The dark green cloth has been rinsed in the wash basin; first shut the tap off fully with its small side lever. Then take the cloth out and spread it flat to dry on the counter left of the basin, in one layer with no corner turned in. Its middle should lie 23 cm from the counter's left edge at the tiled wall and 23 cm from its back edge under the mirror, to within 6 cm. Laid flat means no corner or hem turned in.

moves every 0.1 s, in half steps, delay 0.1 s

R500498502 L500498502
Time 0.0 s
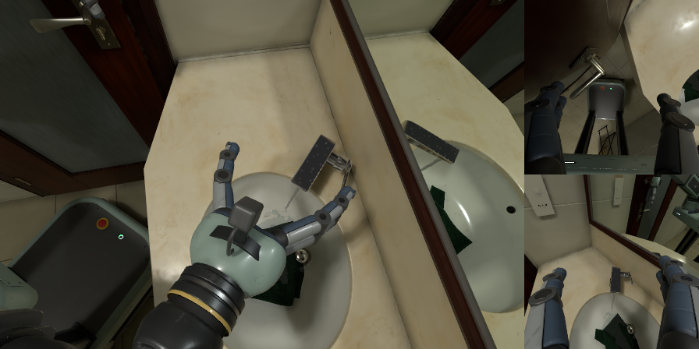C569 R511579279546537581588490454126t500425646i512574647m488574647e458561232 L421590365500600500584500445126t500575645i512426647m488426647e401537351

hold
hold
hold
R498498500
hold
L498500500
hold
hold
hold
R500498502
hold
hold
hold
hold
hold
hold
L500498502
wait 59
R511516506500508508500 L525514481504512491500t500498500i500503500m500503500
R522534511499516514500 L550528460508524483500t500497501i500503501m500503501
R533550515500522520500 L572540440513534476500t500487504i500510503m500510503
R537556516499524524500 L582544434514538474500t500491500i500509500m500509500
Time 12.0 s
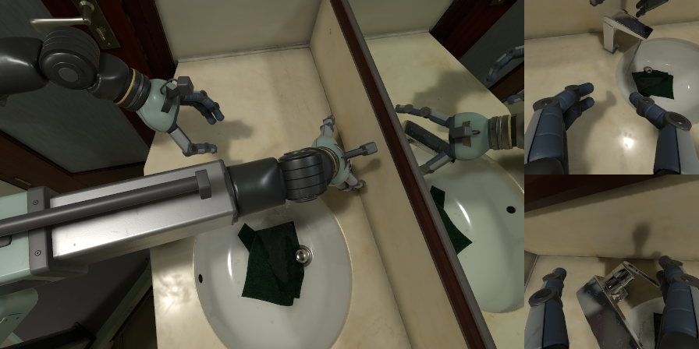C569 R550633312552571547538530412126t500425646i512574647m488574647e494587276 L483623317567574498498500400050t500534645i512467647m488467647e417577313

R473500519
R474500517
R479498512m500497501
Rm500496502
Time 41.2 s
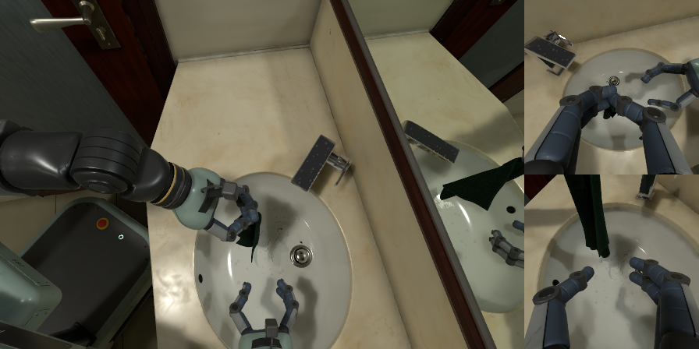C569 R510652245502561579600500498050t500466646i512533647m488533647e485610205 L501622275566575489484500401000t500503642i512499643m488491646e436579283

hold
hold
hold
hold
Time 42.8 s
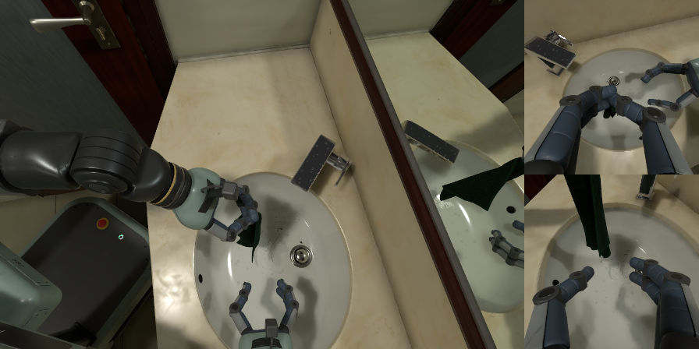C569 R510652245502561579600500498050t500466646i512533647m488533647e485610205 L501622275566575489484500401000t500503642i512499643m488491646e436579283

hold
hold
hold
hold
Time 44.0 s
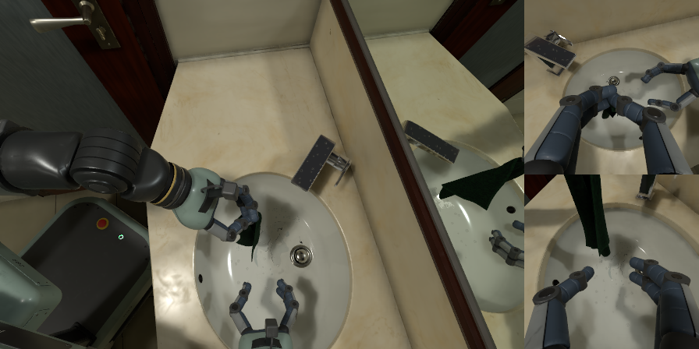C569 R510652245502561579600500498050t500466646i512533647m488533647e485610205 L501622275566575489484500401000t500503642i512499643m488491646e436579283

hold
hold
hold
hold
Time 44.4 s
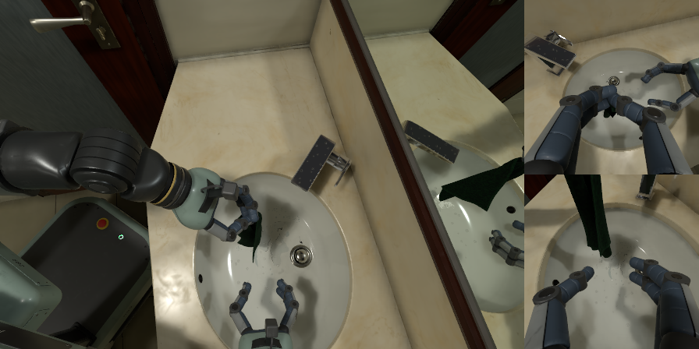C569 R510652245502561579600500498050t500466646i512533647m488533647e485610205 L501622275566575489484500401000t500503642i512499643m488491646e436579283

hold
hold
hold
hold
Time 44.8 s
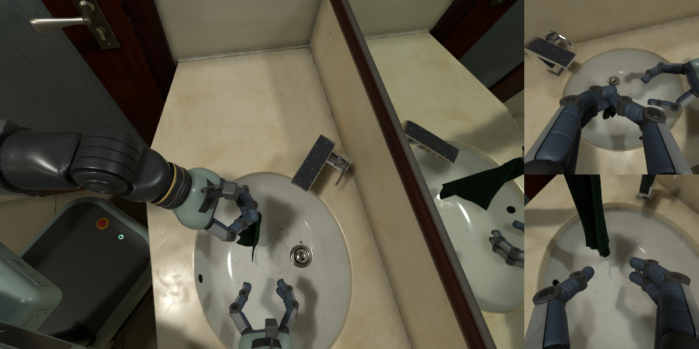C569 R510652245502561579600500498050t500466646i512533647m488533647e485610205 L501622275566575489484500401000t500503642i512499643m488491646e436579283

R484506515506508499500t500501500i500499500
R469516528512514501500t500506499i500496499m500496499
R461524539516520499500t500505500i500495500m500495500
R462524543516520499500t500506499i500495499m500495499
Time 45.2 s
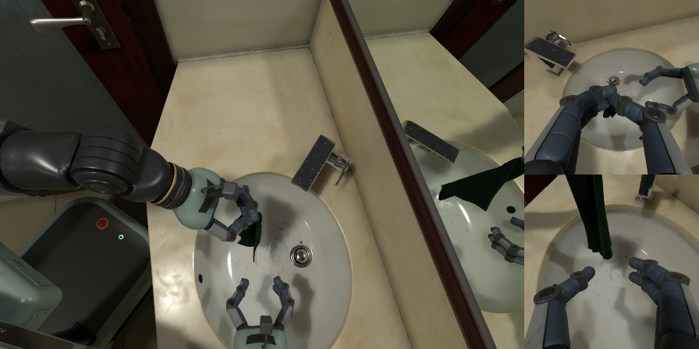C569 R507653247505559581600500494046t500469645i512531646m488532646e482612205 L501622275566575489484500401000t500503642i512499643m488491646e436579283

R472522545513516499500t500514496i500489498m500489498
R482518547t500503500i500498500m500498500
R492516547t500507498i500494499m500494499
R500512547t500496502i500500501m500500501
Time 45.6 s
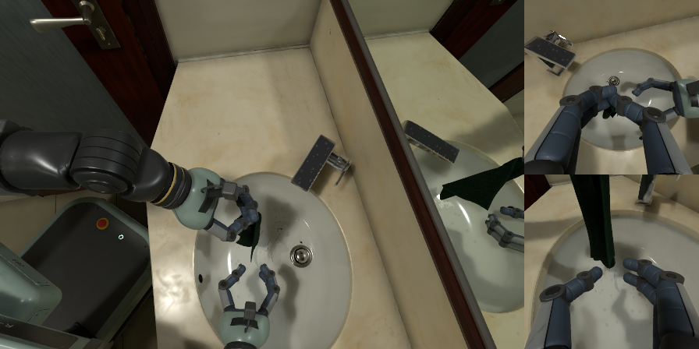C569 R503657254512553584599500486030t500478644i512524646m488525645e473618210 L501622275566575489484500401000t500503642i512499643m488491646e436579283

R504512548t500501500i500499500m500499500
R504508546t500497502i500502501m500502501
R503506533t500498501i500501501m500500501
hold
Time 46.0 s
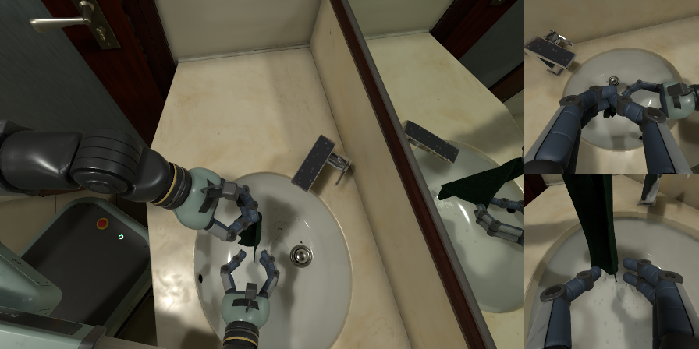C569 R504659261512553584599500486031t500477645i512524646m488524646e473620216 L501622275566575489484500401000t500503642i512499643m488491646e436579283

hold
Rt500505500i500495500m500495500
Rt500505500m500495500
Ri500495500m500495500
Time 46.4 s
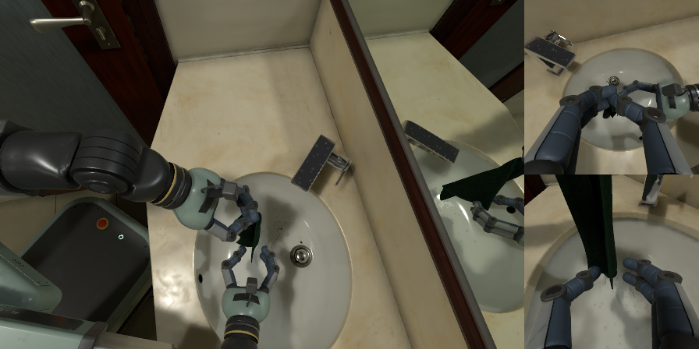C569 R504660263512553584599500485028t500477645i512523647m488522647e473620217 L501622275566575489484500401000t500503642i512499643m488491646e436579283

Rt500505500i500495500m500495500
Rt500505500i500495500m500495500
Ri500495500m500495500
Rt500505500i500495500m500495500
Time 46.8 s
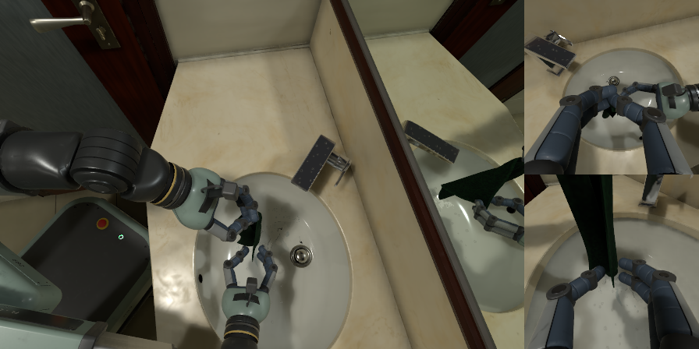C569 R504660263512553584599500486016t500483645i512517647m488516647e473620217 L501622275566575489484500401000t500503642i512499643m488491646e436579283

Rt500504500i500495500m500495500
Rt500505500i500495500m500495500
Rt500505500i500495500m500495500
Rt500505500i500495500m500495500
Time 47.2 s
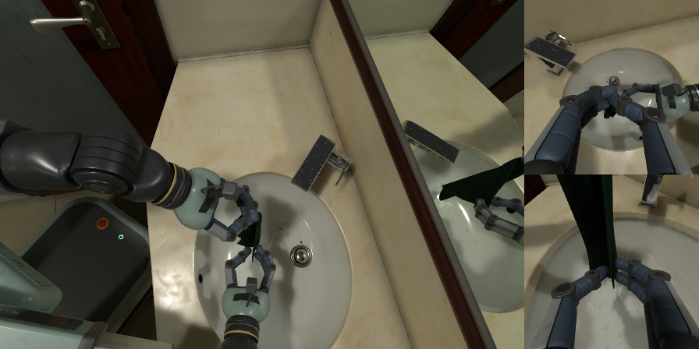C569 R504660263512553584599500486006t500488645i512511647m488511647e473620217 L501622275566575489484500401000t500503642i512499643m488491646e436579283

Rt500505500i500494500m500495500
Rt500505500i500494500m500494500
Rt500505500i500494500m500494500
Rt500506499i500493499m500494499
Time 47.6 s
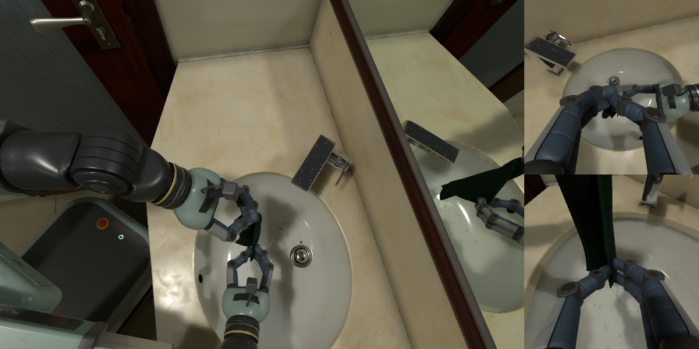C569 R504660263512553584599500486000t500493646i512507648m488507648e473620217 L501622275566575489484500401000t500503642i512499643m488491646e436579283

Rt500506497i500494497m500494497
Rt500517491i500485493m500485493
Rt500526484i500478488m500478488
Rt500529482i500476487m500476487
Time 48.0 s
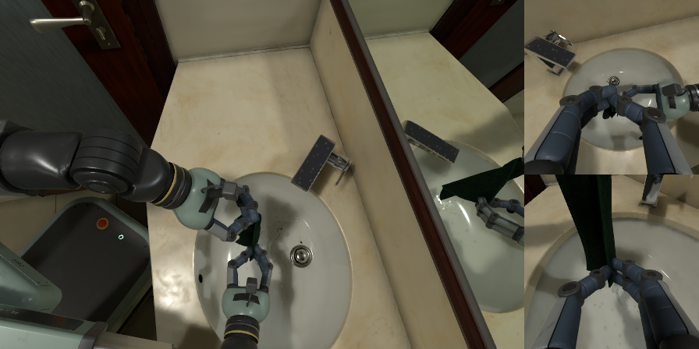C569 R504660263512553584599500486000t500493646i512505648m488505648e473620217 L501622275566575489484500401000t500503642i512499643m488491646e436579283

hold
hold
hold
hold
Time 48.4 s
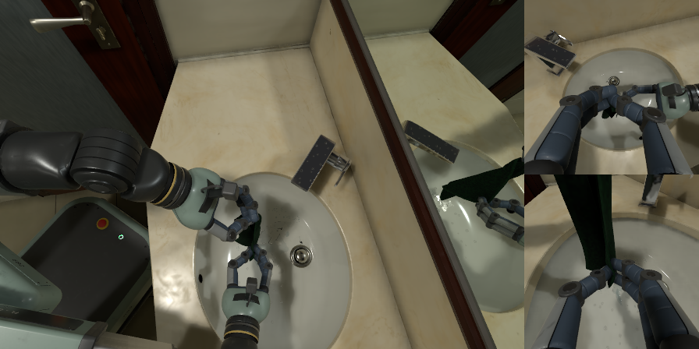C569 R504660263512553584599500486000t500494646i512504647m488504647e473620217 L501622275566575489484500401000t500503642i512499643m488491646e436579283

hold
hold
hold
hold
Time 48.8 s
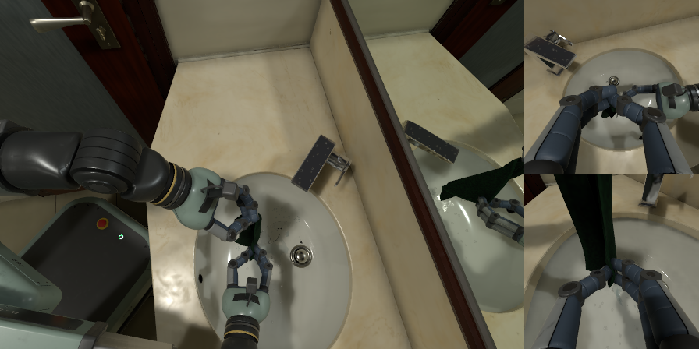C569 R504660263512553584599500486000t500494646i512504647m488504647e473620217 L501622275566575489484500401000t500503642i512499643m488491646e436579283

hold
hold
hold
hold
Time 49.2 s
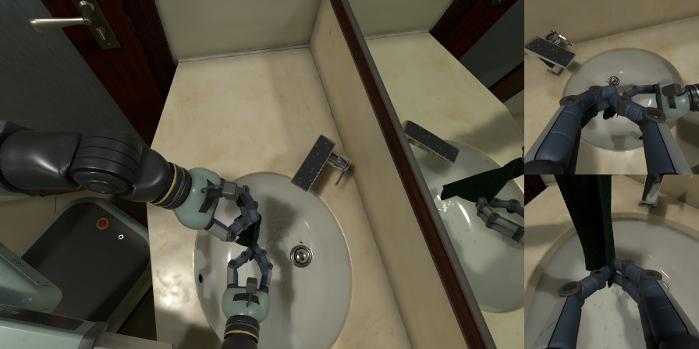C569 R504660263512553584599500486000t500494646i512504647m488504647e473620217 L501622275566575489484500401000t500503642i512499643m488491646e436579283

R505488495497496495500 L492500510498500498500
R513476488494494490500 L486504519499500496500
R524460485490490481500 L476510527499500494500
R532446484489488477500 L467514528498500491500
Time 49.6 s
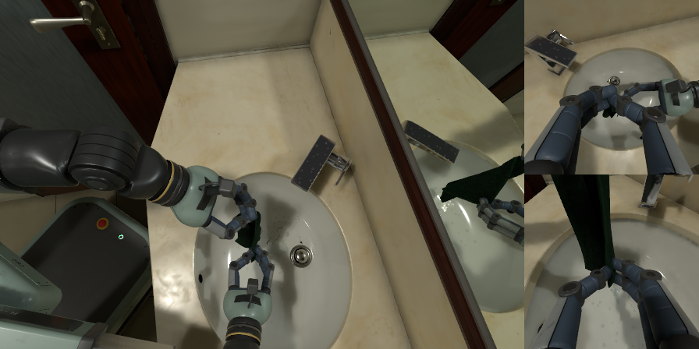C569 R505658262512554583599497487000t500494646i512504647m488504647e474619217 L500623276567574489484500401000t500503642i512499643m488491646e435580284

R539436492486484472500 L460520524498502491500
R545426500486482472500 L458524515498502491500
R545420510484482470500 L458528507498502489500
R542418513484482468500 L461530502498502489500
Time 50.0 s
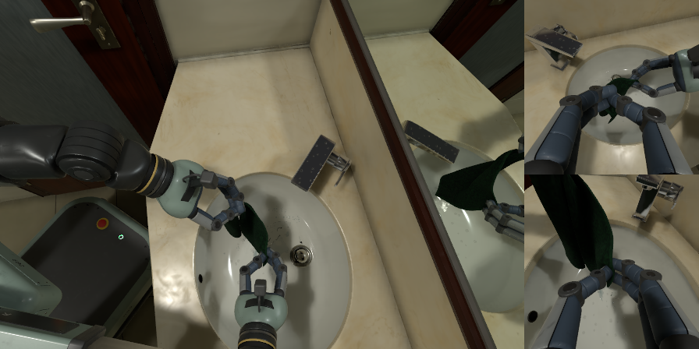C569 R512648260513559580598482497000t500494646i512504647m488504647e479610217 L494626280570571488483500401000t500503642i512499643m488491646e427584287

R532416515485482466500 L469532503498502489500
R522414513485482466500 L478532506498502489500
R511414515483482468500 L489534504498500489500
R505414515483482468500 L498534502498500489500
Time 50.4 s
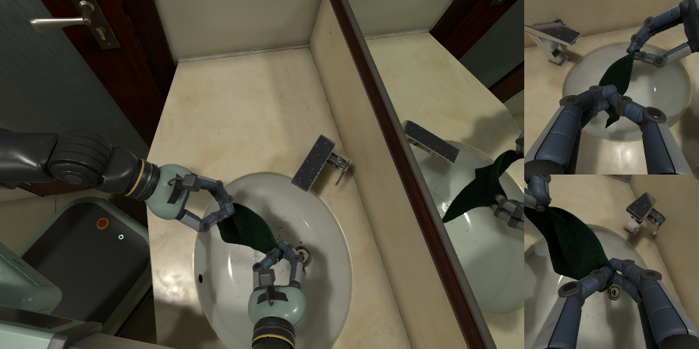C569 R517635262516563576593465509000t500494646i512504647m488504647e482597220 L490631280574566486482500402000t500503642i512499643m488491646e420590288

R496414518483482468500 L504534499498500489500
R491416521484480468500 L511532496498502489500
R484418525484480468500 L516530493498502489500
R480424526486482468500 L523528491498502489500
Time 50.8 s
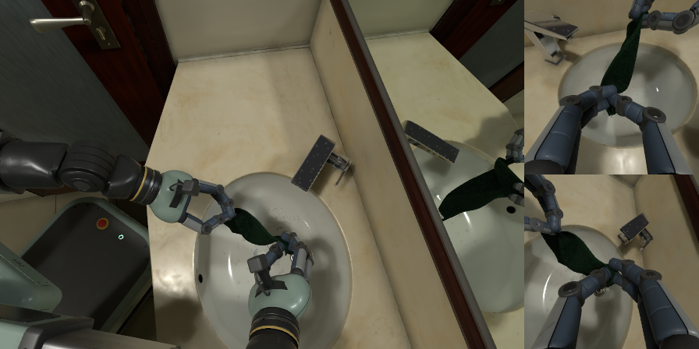C569 R517622264520567572584451522000t500494646i512504647m488504647e480585224 L491637279577562485482500402000t500503642i512499643m488491646e418597288

R476432525486484470500 L525524489498502491500
R474440525487486475500 L527520489498502491500
R475450521490488479500 L524512491
R478462518491490484500 L522508493499500494500
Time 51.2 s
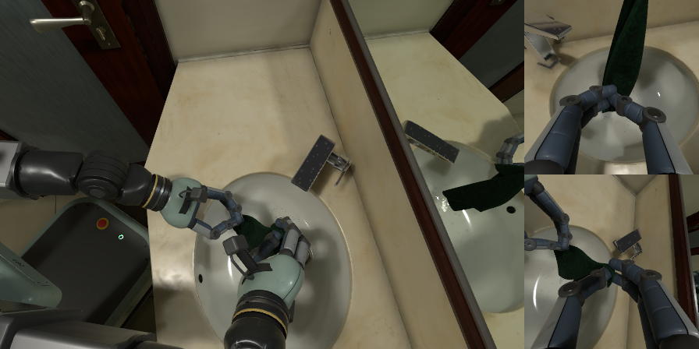C569 R514612268524569568574441533000t500494646i512504647m488504647e475575229 L495641278580558484480500402000t500503642i512499643m488491646e421603288

R483476513 L513504495
R490486508497496493500
hold
L500498500
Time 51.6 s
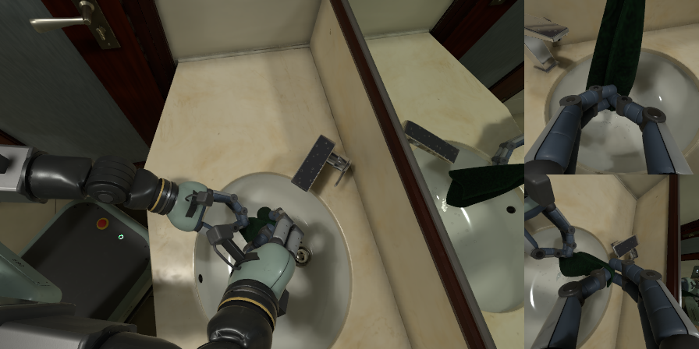C569 R511608270526570567569438538000t500494646i512504647m488504647e471571231 L497642277581556484481500402000t500503642i512499643m488491646e423605287

hold
hold
hold
Lt500482489i500512494m500520490
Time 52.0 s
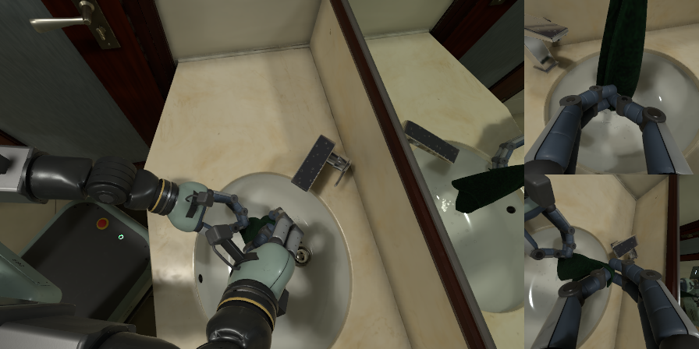C569 R511608270526569567568438538000t500494646i512504647m488504647e471571231 L497642276581556484481500402000t500503642i512499643m488491646e423605287

Lt500492495i500503498m500511494
Lt500508501i500490502m500498499
Lt500517503i500483503m500490500
Lt500519504i500484503m500488501
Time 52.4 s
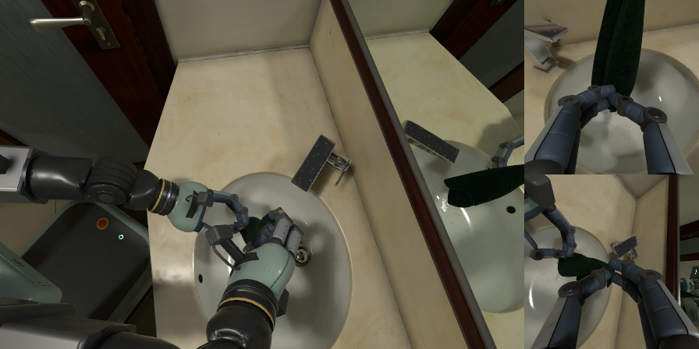C569 R511608270526569567568438538000t500494646i512504647m488504647e471571231 L497642276581556484481500402000t500505642i512495644m488491646e423605287

Lm500490501
Lt500505501m500496501
Lm500499500
L493498503t500502500i500497500m500498500
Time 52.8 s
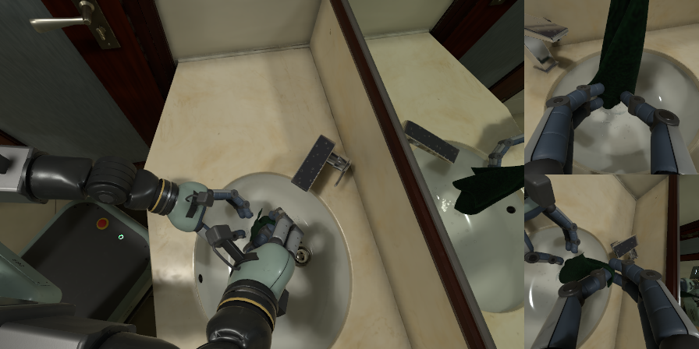C569 R511608270526569567568438538000t500494646i512504647m488504647e471571231 L497642276581556484481500402023t500521646i512481647m488480647e423605287

L478502506i500497500
L461506508t500504500i500495500m500495500
L448508511
L444508512t500505500i500494500m500494500
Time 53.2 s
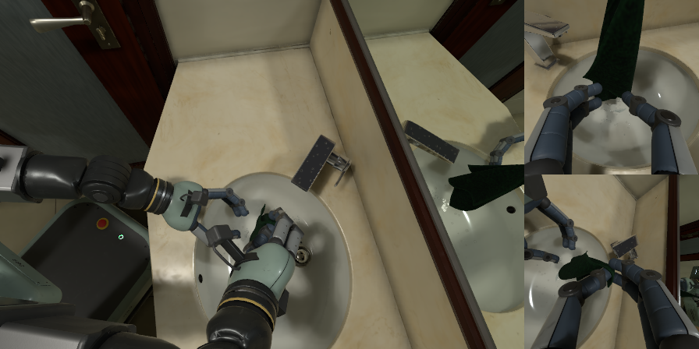C569 R511608270526569567568438538000t500494646i512504647m488504647e471571231 L494643277581556484481500402029t500524646i512478647m488478647e420605287

L444508512
L444510512t500506500i500494500m500495500
L444510512m500496500
L448508511
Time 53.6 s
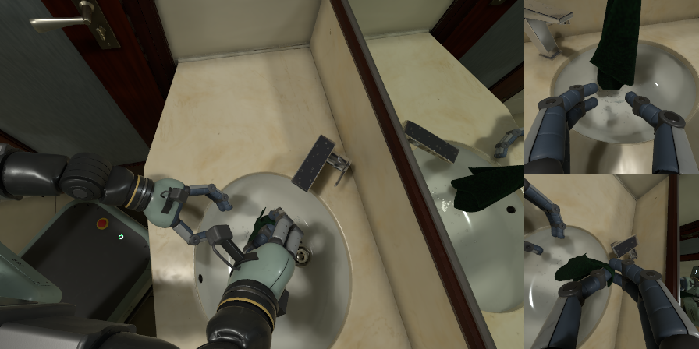C569 R511608270526569567568438538000t500494646i512504647m488504647e471571231 L485644279581556484481500402040t500529646i512472647m488472647e412606288

L463504508
hold
L491500502
hold
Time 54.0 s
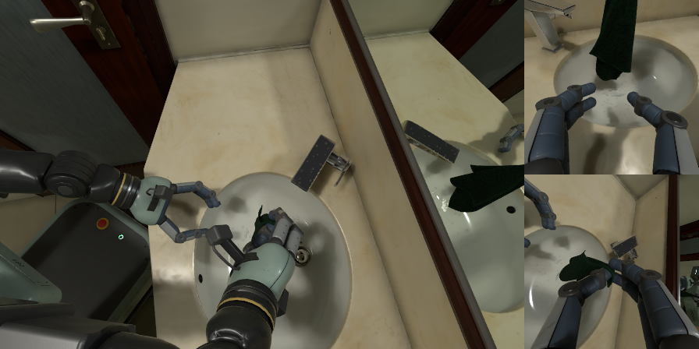C569 R511608270526569567568438538000t500494646i512504647m488504647e471571231 L480645280581556484481500402044t500531646i512470647m488470647e405607289

hold
hold
hold
hold
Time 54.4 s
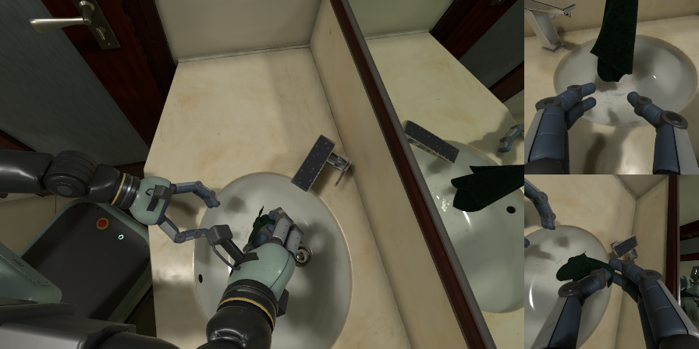C569 R511608270526569567568438538000t500494646i512504647m488504647e471571231 L480645280581556484481500402044t500531646i512470647m488470647e405607289

hold
hold
hold
hold
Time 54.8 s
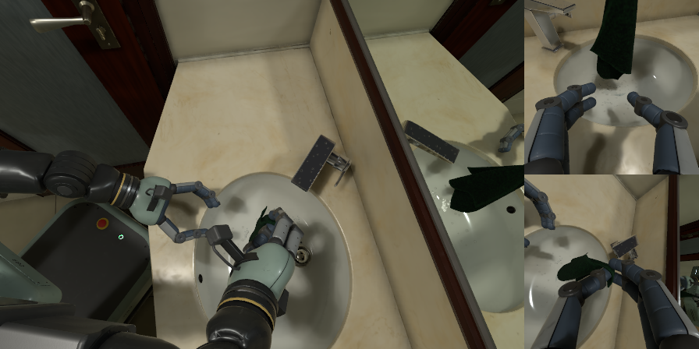C569 R511608270526569567568438538000t500494646i512504647m488504647e471571231 L480645280581556484481500402044t500531646i512470647m488470647e405607289

hold
hold
hold
hold
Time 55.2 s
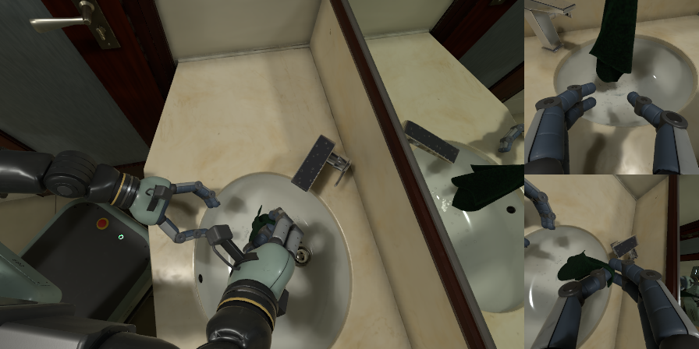C569 R511608270526569567568438538000t500494646i512504647m488504647e471571231 L480645280581556484481500402044t500531646i512470647m488470647e405607289

hold
hold
hold
hold
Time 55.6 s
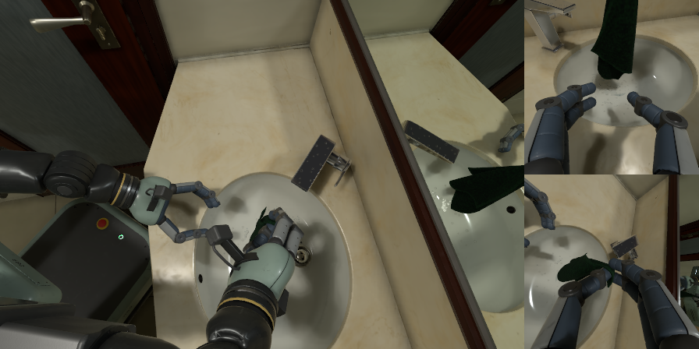C569 R511608270526569567568438538000t500494646i512504647m488504647e471571231 L480645280581556484481500402044t500531646i512470647m488470647e405607289

hold
hold
hold
hold
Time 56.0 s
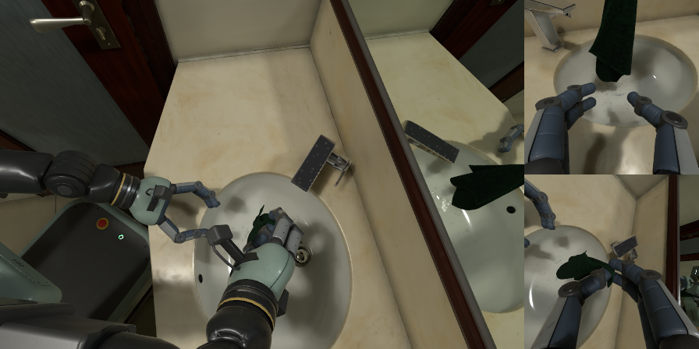C569 R511608270526569567568438538000t500494646i512504647m488504647e471571231 L480645280581556484481500402044t500531646i512470647m488470647e405607289

hold
hold
hold
hold
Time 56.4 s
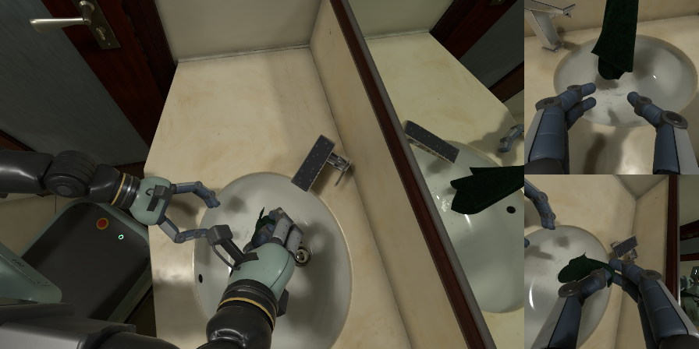C569 R511608270526569567568438538000t500494646i512504647m488504647e471571231 L480645280581556484481500402044t500531646i512470647m488470647e405607289

hold
hold
hold
hold
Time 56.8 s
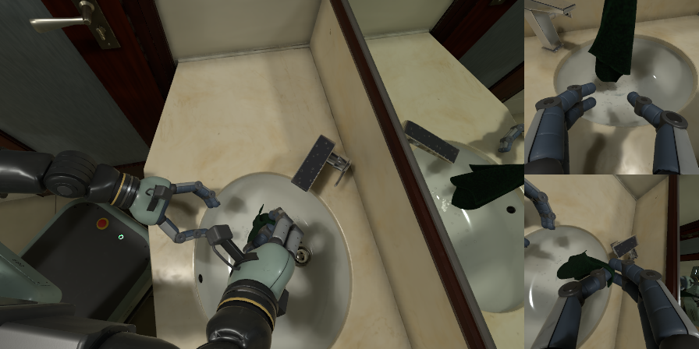C569 R511608270526569567568438538000t500494646i512504647m488504647e471571231 L480645280581556484481500402044t500531646i512470647m488470647e405607289

hold
hold
hold
hold
